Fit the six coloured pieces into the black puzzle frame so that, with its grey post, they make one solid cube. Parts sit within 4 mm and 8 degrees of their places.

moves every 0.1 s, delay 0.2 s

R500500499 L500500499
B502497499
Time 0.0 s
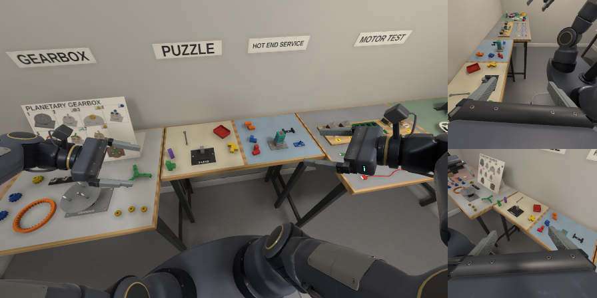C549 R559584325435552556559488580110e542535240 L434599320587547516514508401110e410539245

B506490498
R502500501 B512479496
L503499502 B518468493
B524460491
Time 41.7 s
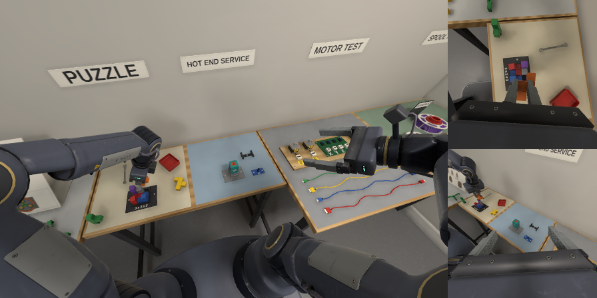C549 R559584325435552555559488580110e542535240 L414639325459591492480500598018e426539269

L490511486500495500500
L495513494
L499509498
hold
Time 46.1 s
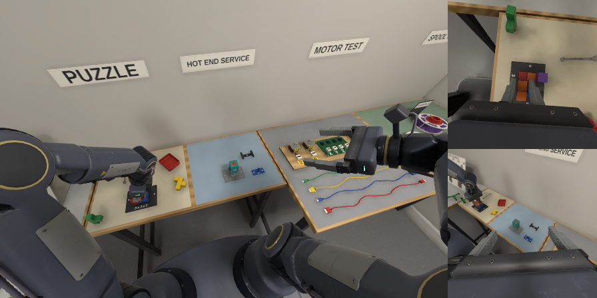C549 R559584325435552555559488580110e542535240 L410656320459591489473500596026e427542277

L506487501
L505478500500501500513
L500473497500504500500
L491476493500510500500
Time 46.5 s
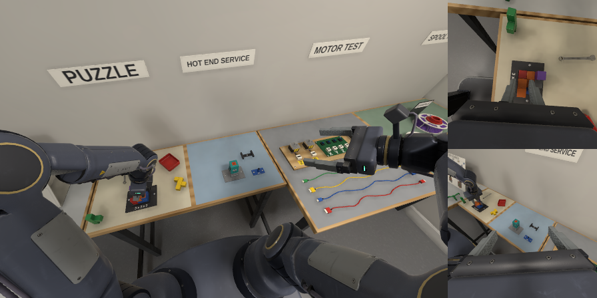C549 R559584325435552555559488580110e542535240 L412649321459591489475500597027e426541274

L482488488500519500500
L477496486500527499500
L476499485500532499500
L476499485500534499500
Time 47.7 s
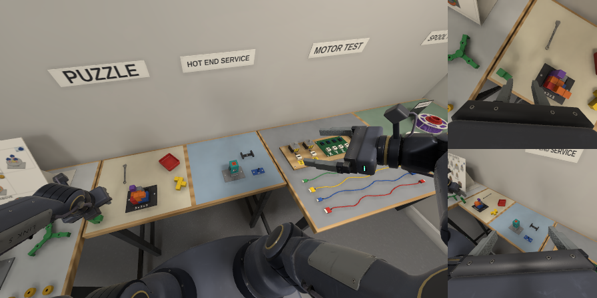C549 R559584325435552555559488580110e542535241 L387644305478592533583499556039e416536232

L496500497499507500500
L497500498500506500500
L497500498500505500500
L497500497500505500500
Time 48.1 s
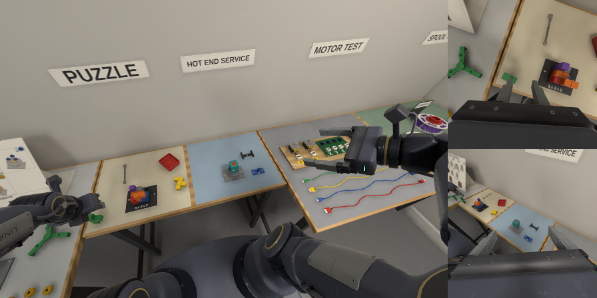C549 R559584325435552555559488580110e542535241 L385644304482592535588500547039e417536230

L497499497500505500500
L497499497500505500500
L498500497500505500500
L498500498500505500500
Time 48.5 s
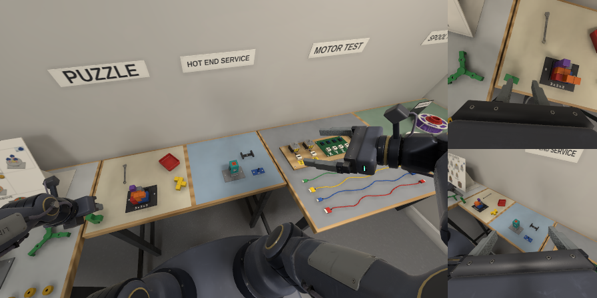C549 R559584325435552556559488580110e542535241 L384644303485592537592500540039e417536230

L497499498500504500500
L497499497500504500500
L497499497500505501500
L497500497500505500500e495502496
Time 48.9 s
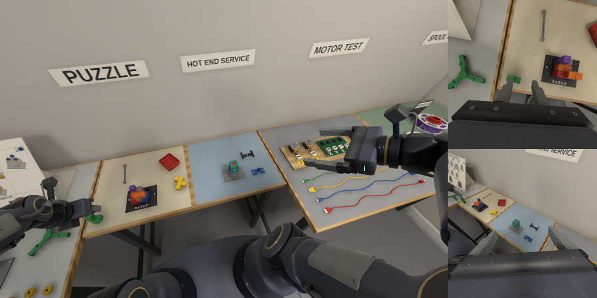C549 R559584325435552556559488580110e542535241 L383644302487592537594500534039e417536229

L496500497500505500500e492504493
L495501497500507500500e488506491
L494502496499508500500e486507490
L494504495499509499500e485507491
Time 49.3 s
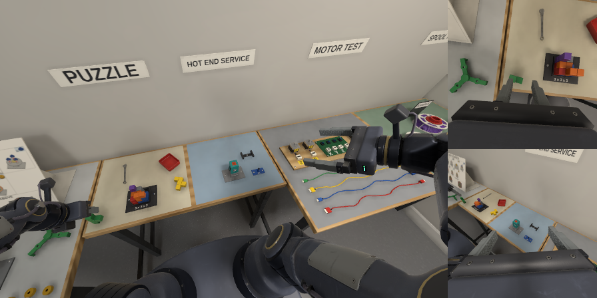C549 R559584325435552555559488580110e542535241 L381643301489592539596500527039e416537227

L494504495499509499500e485508491
L495502496499506500500e488507491
L494503496500505500500e486508490
L491509497500505500500e478513489
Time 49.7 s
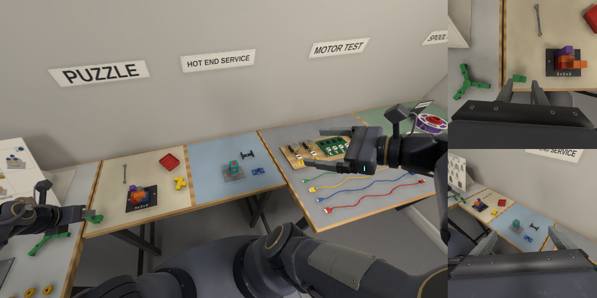C549 R559584325435552555559488580110e542535241 L378645299494592539599500516039e410540223

L491512498500504500500e477515491
L495508499e487509496
L499502500e497502500
Le500500501
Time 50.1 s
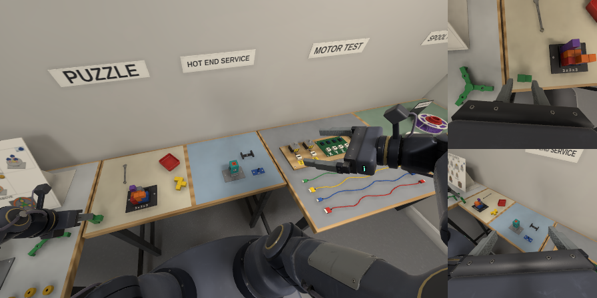C549 R559584325435552556559488580110e542535241 L376649298496592539599499511039e402545220

hold
L500501500
L500507503e490506500
L500512505e483511501
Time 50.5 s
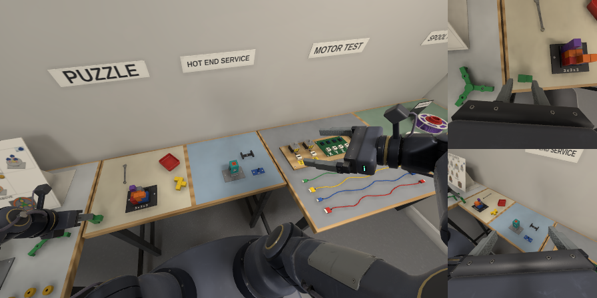C549 R559584325435552556559488580110e542535241 L375649299496592539599500512039e401545220

L500514506500499500500e484510504
L500513506
L500511505
L499507503
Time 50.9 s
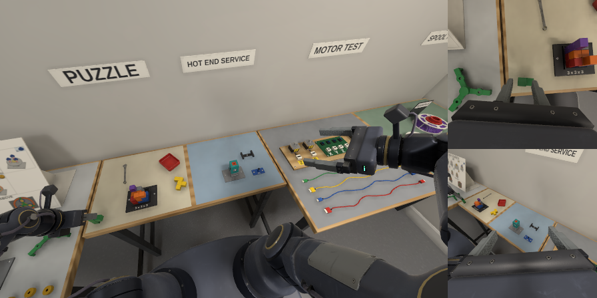C549 R559584325435552556559488580110e542535241 L375655301496592539599499512039e395550221

L500503501
hold
hold
L500500500500500501470
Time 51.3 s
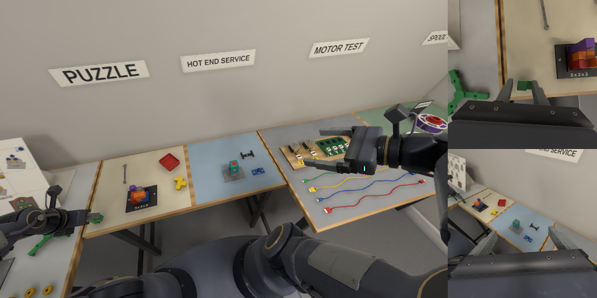C549 R559584325435552556559488580110e542535241 L375657302496592539599500512039e393551222

hold
L501500500500500500500
hold
hold
L500499500
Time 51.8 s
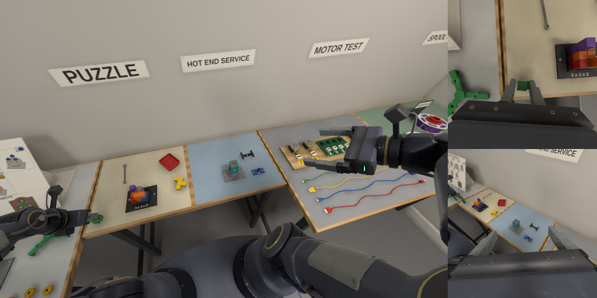C549 R559584325435552556559488580110e542535241 L375657302495592539599500512018e393551223

hold
hold
L500489500
L501477500500501500500
L504469501500507500500e508499481
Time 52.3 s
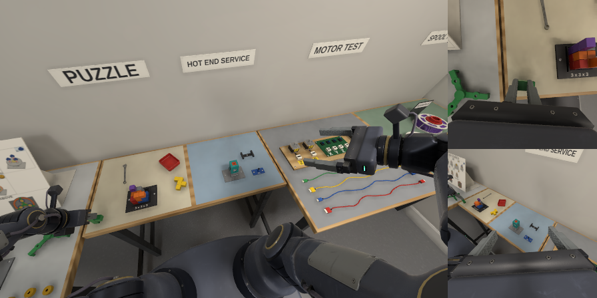C549 R559584325435552556559488580110e542535241 L375654302495592539599500512018e394550222

L507465504500514500500e497510473
L514465510500522500500e488518478
L522469517500530500500e480520491
L530479523500534500500e473521507
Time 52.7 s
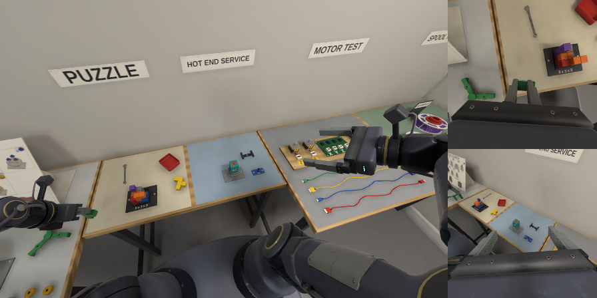C549 R559584325435552556559488580110e542535241 L378641304503592539600500493018e394553213

L536490527500535500500e469522520
L538497528500534500500e468524530
L536499527500533499500e470525536
L536499527500534499500
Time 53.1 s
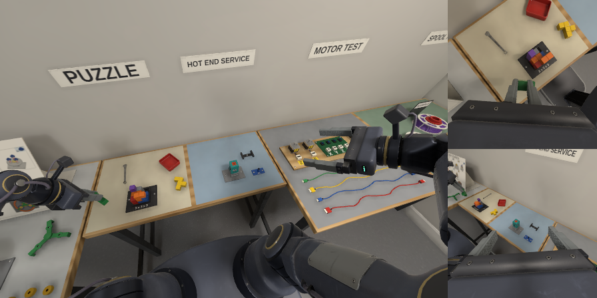C549 R559584325435552556559488580110e542535241 L394635317524592531579500439018e382562220

L536499527500534500500
L534500524500530500500
L530502521500526500500
L524509517501519500500
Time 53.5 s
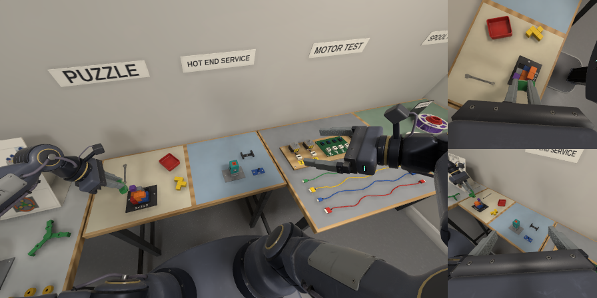C549 R559584325435552556559488580110e542535240 L409635328536592516542499409018e371574240

L517515512501512500500e497512526
L510518507501506500500
L504516502
L501509500
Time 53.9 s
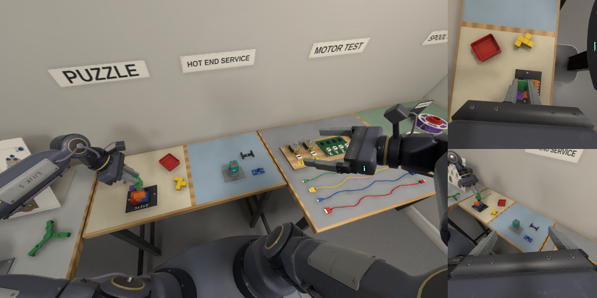C549 R559584325435552556559488580110e542535240 L415641333538592510527500404018e369580252

hold
hold
hold
L501501499
L501503498
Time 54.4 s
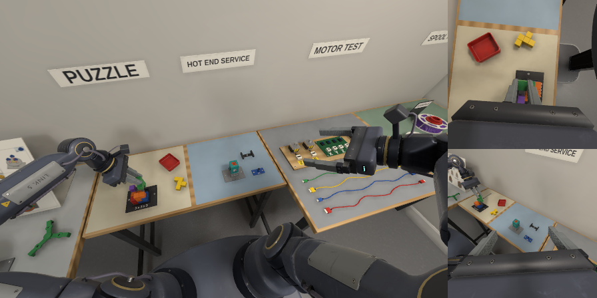C549 R559584325435552555559488580110e542535240 L415644333538592511527500404018e368581253

L501504498
L500505499
L500505500
L501505499
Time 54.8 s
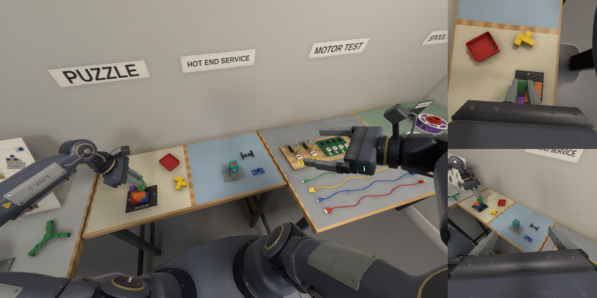C549 R559584325435552555559488580110e542535240 L415646332538592511527500404018e368582253

L501504499
L501504499
L501505499
L501505499
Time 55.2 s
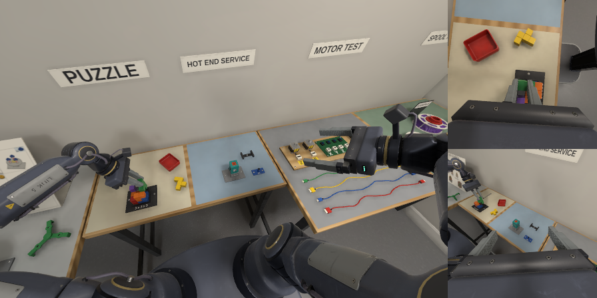C549 R559584325435552555559488580110e542535240 L415648332538592511527500404018e368583253

L500504499
L500504499
L500505499
L500505499
